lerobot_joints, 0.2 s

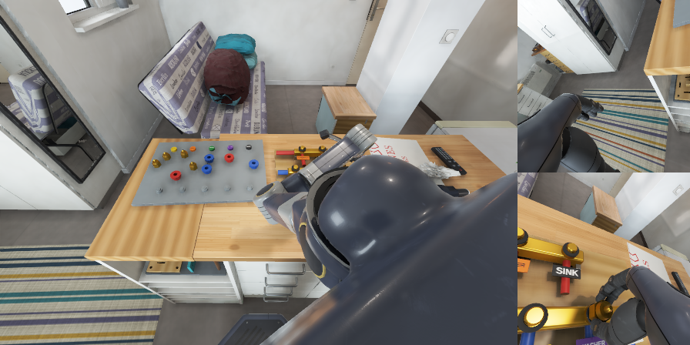R joints 30 46 65 90 -26 -74 -27, 245 -676 988, 0 1 -100, 26 -97 -1, 23, tips 15 29 124, 23 66 125, 6 67 125, -10 40 59, -21 40 53. L joints 89 54 -77 120 50 -81 18, 422 329 1065, 0 0 -100, -100 0 0, 96, tips 15 12 123, 21 -106 124, 4 -106 125, -13 -107 122, -28 -104 102. Torso joints 690. Base. Head -45 48. Camera 89 -56 1550, 47 -47 -74, -71 -71 0
{"right_j1.pos": 29.9, "right_j2.pos": 45.5, "right_j3.pos": 65.2, "right_j4.pos": 89.6, "right_j5.pos": -26.3, "right_j6.pos": -74.4, "right_j7.pos": -26.5, "right_grip.pos": 24, "right_thumb_x.pos": 15.0, "right_thumb_y.pos": 28.8, "right_thumb_z.pos": 124.0, "right_index_x.pos": 23.2, "right_index_y.pos": 66.3, "right_index_z.pos": 125.2, "right_middle_x.pos": 6.2, "right_middle_y.pos": 67.3, "right_middle_z.pos": 124.9, "right_ring_x.pos": -9.5, "right_ring_y.pos": 39.8, "right_ring_z.pos": 58.9, "right_little_x.pos": -21.1, "right_little_y.pos": 39.8, "right_little_z.pos": 53.4, "left_j1.pos": 89.1, "left_j2.pos": 53.8, "left_j3.pos": -77.3, "left_j4.pos": 119.7, "left_j5.pos": 49.9, "left_j6.pos": -81.4, "left_j7.pos": 17.7, "left_grip.pos": 100, "left_thumb_x.pos": 15.0, "left_thumb_y.pos": 12.0, "left_thumb_z.pos": 123.1, "left_index_x.pos": 21.1, "left_index_y.pos": -105.7, "left_index_z.pos": 124.2, "left_middle_x.pos": 4.0, "left_middle_y.pos": -106.2, "left_middle_z.pos": 125.3, "left_ring_x.pos": -12.5, "left_ring_y.pos": -106.9, "left_ring_z.pos": 121.5, "left_little_x.pos": -28.2, "left_little_y.pos": -104.4, "left_little_z.pos": 102.2, "t1.pos": 690.4, "forward.pos": 0.0, "left.pos": 0.0, "turn_left.pos": 0.0, "pan.pos": -44.9, "tilt.pos": 48.0}

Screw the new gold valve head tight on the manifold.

{"right_j1.pos": 23.3, "right_j2.pos": 47.9, "right_j3.pos": 66.1, "right_j4.pos": 87.1, "right_j5.pos": -48.8, "right_j6.pos": -68.8, "right_j7.pos": 6.2, "right_grip.pos": 9, "right_thumb_x.pos": 16.5, "right_thumb_y.pos": 39.2, "right_thumb_z.pos": 121.0, "right_index_x.pos": 23.1, "right_index_y.pos": 61.1, "right_index_z.pos": 124.1, "right_middle_x.pos": 6.1, "right_middle_y.pos": 61.2, "right_middle_z.pos": 122.9, "right_ring_x.pos": -9.5, "right_ring_y.pos": 40.8, "right_ring_z.pos": 57.4, "right_little_x.pos": -21.1, "right_little_y.pos": 40.7, "right_little_z.pos": 51.7, "left_j1.pos": 89.3, "left_j2.pos": 53.8, "left_j3.pos": -77.3, "left_j4.pos": 119.8, "left_j5.pos": 50.0, "left_j6.pos": -81.4, "left_j7.pos": 17.6, "left_grip.pos": 100, "left_thumb_x.pos": 15.0, "left_thumb_y.pos": 12.0, "left_thumb_z.pos": 123.1, "left_index_x.pos": 21.1, "left_index_y.pos": -105.7, "left_index_z.pos": 124.2, "left_middle_x.pos": 4.0, "left_middle_y.pos": -106.2, "left_middle_z.pos": 125.3, "left_ring_x.pos": -12.5, "left_ring_y.pos": -106.9, "left_ring_z.pos": 121.5, "left_little_x.pos": -28.2, "left_little_y.pos": -104.4, "left_little_z.pos": 102.2, "t1.pos": 690.5, "forward.pos": -0.3, "left.pos": 0.0, "turn_left.pos": 0.0, "pan.pos": -44.9, "tilt.pos": 47.9}
